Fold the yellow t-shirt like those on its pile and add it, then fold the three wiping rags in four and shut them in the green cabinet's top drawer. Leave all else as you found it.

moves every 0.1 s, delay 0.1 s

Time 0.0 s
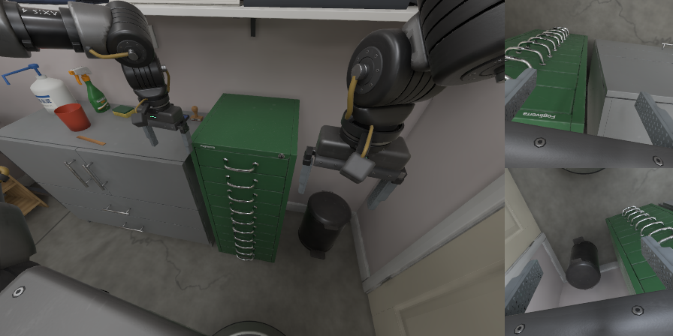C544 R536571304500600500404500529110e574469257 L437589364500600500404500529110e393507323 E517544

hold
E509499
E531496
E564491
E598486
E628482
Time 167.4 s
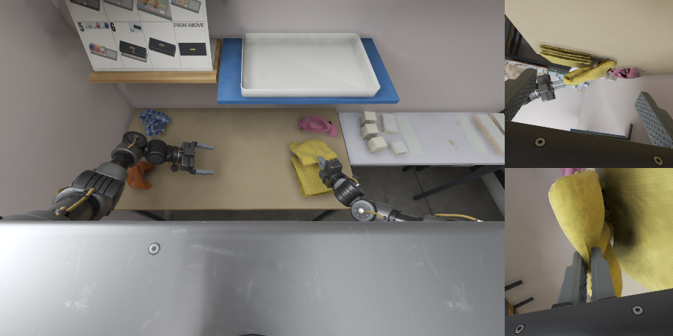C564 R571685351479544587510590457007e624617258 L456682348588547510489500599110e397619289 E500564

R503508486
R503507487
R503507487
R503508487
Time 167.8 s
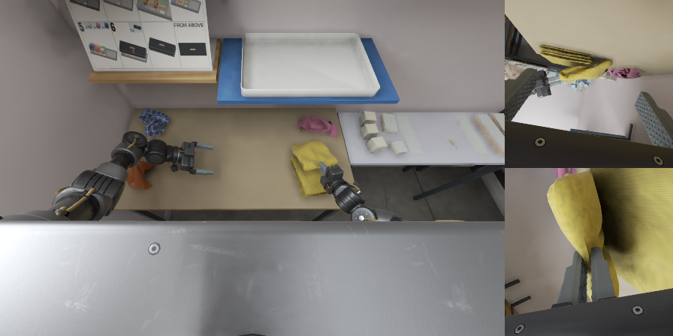C564 R572688346479544587510590458007e624618255 L456682348588547510489500599110e397619289 E500564

R503507488
R503507488
R503507487
R503507487
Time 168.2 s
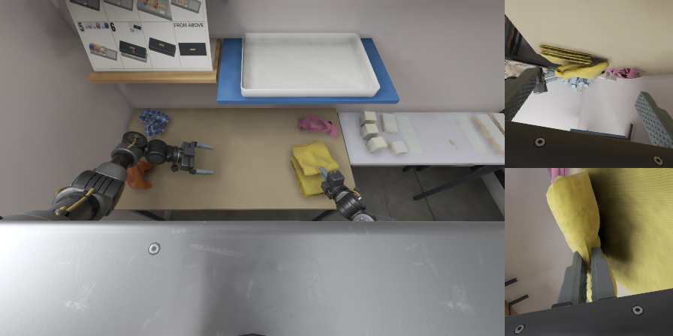C564 R573691342479544587510590458007e624618252 L456682348588547510489500599110e397619289 E500564

R503507487
R503507487
R503507488
R503507488
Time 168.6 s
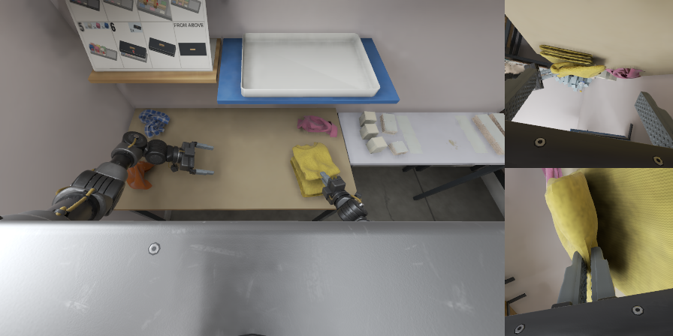C564 R574694337479544587510590458007e624619249 L456682348588547510489500599110e397619289 E500564

R503507487
R503507488
R502505492
hold
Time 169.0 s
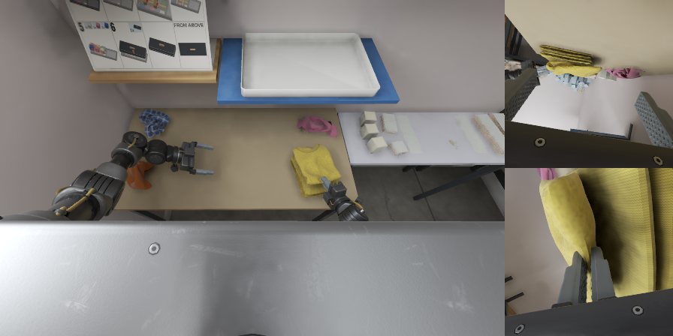C564 R576697332479544587510590458007e623620246 L456682348588547510489500599110e397619289 E500564

R500500499
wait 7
R500500497
R500501495e501500501
R500501493
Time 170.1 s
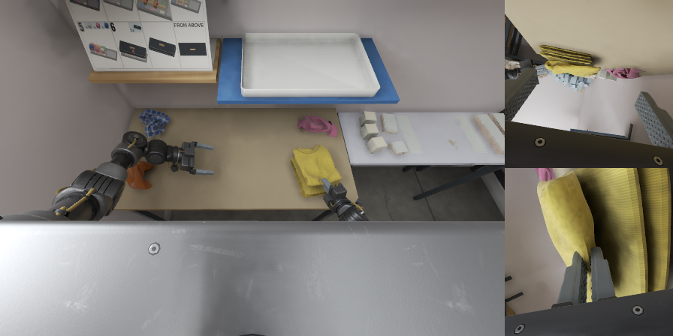C564 R576697331479544587510590458007e623620246 L456682348588547510489500599110e397619289 E500564

R500501493
R501501492
R500501492
R500500493
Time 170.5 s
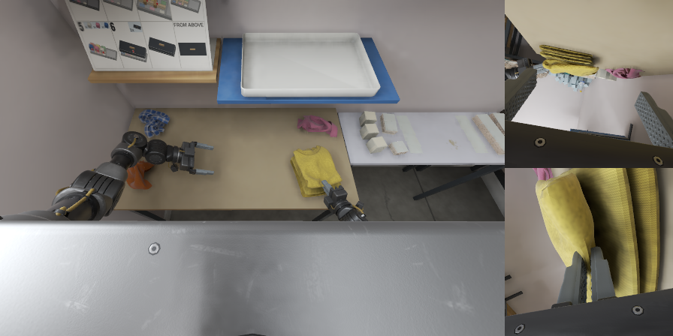C564 R576697328479544587510590457007e623619245 L456682348588547510489500599110e397619289 E500564

R500500493
hold
hold
hold
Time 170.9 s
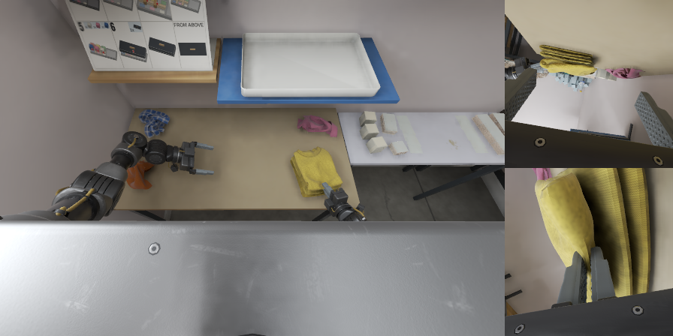C564 R576697326479544587510590458007e624619244 L456682348588547510489500599110e397619289 E500564

hold
R500500500500500500519
hold
R500499499
R500498499
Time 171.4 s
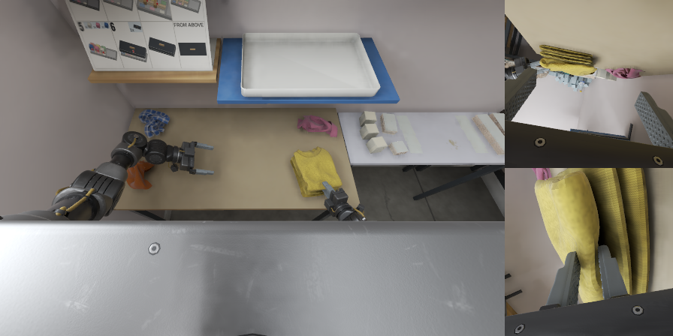C564 R576697326479544587510590458026e624619244 L456682348588547510489500599110e397619289 E500564

R501498496
R501499494
R502500492
R502500492
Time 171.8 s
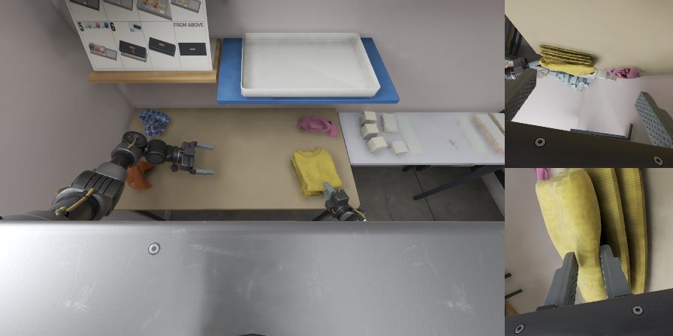C564 R576697324479544587510590457026e625619243 L456682348588547510489500599110e397619289 E500564

R502499491
R502499491
R502499490
R503499489
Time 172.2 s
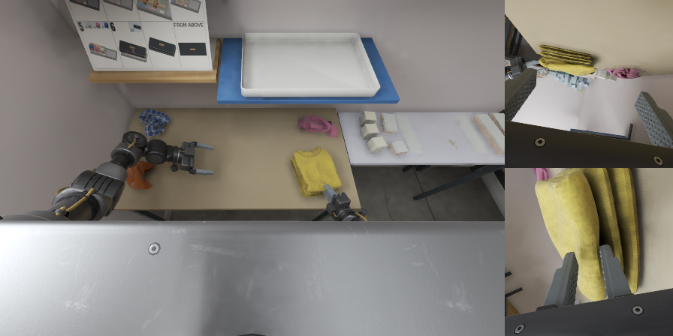C564 R577697321479544587510590457026e625618241 L456682348588547510489500599110e397619289 E500564

R503499488
R503499488
R503500487
R503498487
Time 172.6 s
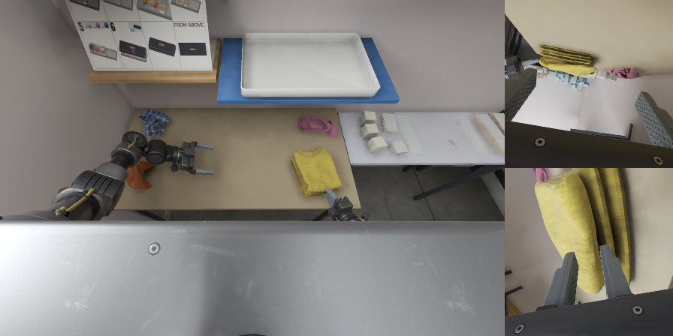C564 R578696317479544587510590457026e626617239 L456682348588547510489500599110e397619289 E500564

R504491486496500499500
R504483483492500498500
R505477482489500497500
R504477482489500497500
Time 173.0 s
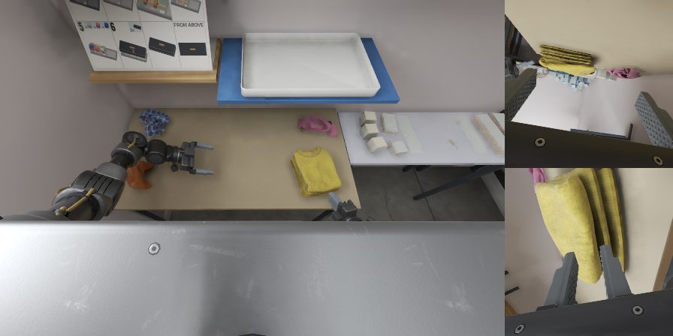C564 R580692311480550584512587452026e630613237 L456682348588547510489500599110e397619289 E500564

R503484488492500498500
hold
R500499499
hold
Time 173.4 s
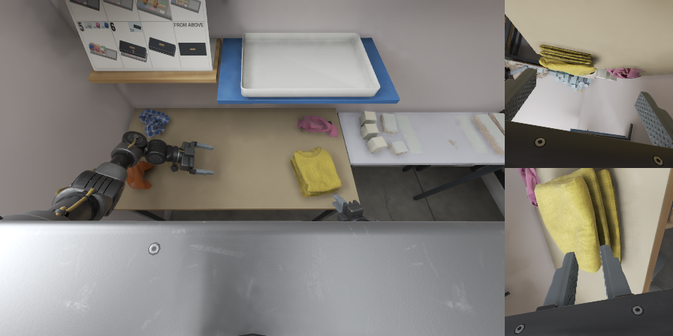C564 R581687307481557580513582444026e637606236 L456682348588547510489500599110e397619289 E500564

hold
L500500500
L502502504501499500500
L505504510504497502500
L508506519507494503500
L509508527510491505500
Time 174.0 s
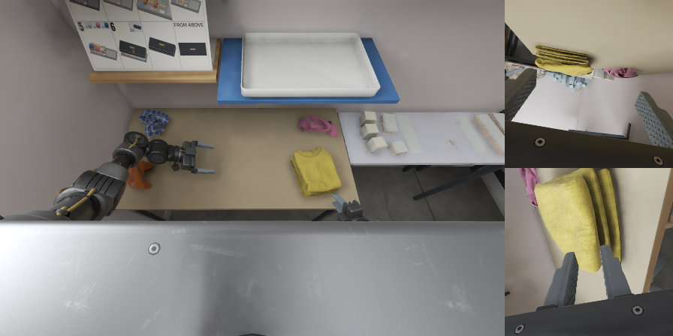C564 R581687307481557580513582444026e637606236 L457683351586549515486495599110e399620288 E500564

L508508536512487506500e515514488
L504509543513483509500e518517483
L498507550513478510500e522520479
L487505552512473511500e523521476
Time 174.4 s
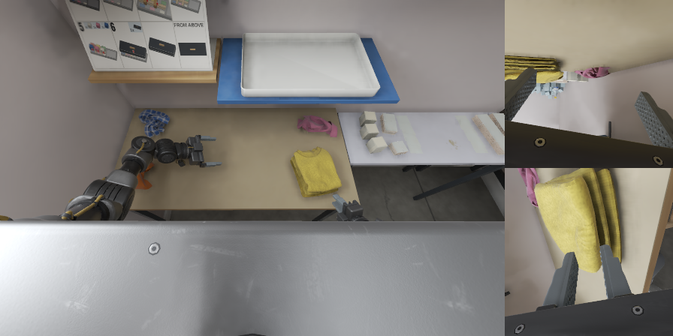C564 R581687307481557580513582444026e637606236 L459686364578552535472480594110e403624285 E500564

L472504550509467511500e525522472
L454504543505462511500e527522468
L435506531500457511500e529522465
L416508512495454510500e529520463
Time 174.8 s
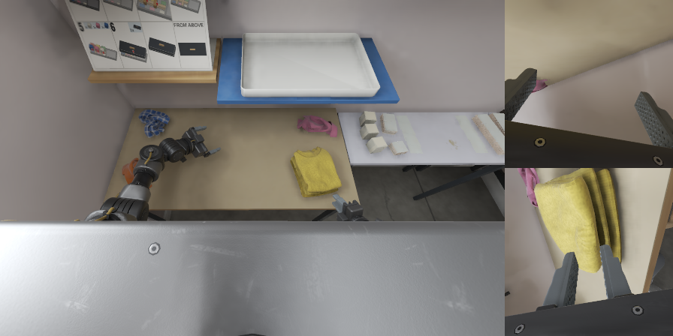C564 R581687307481557580513582444026e637606236 L448687382549556567440465572110e411631277 E500564

L401511489488450508500e527517462
L392512464482448505500e523514463
L394510442478448500500e518511466
L408505429477452496500e512508471
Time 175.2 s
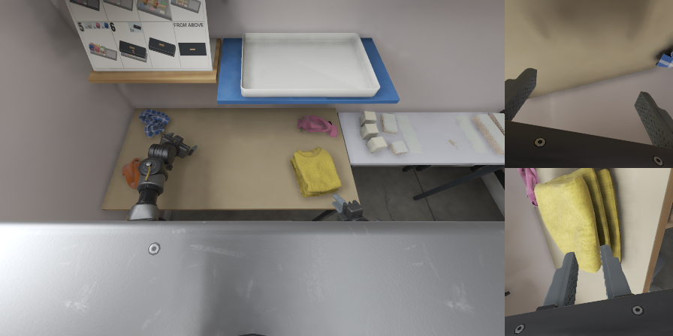C564 R581687307481557580513582444026e637606236 L407691373493573568408469524110e422638260 E500564

L425500425479456491500e506505477
L444495426481460488500e502504481
L460491430484463487500e499502484
L475489437486467486500
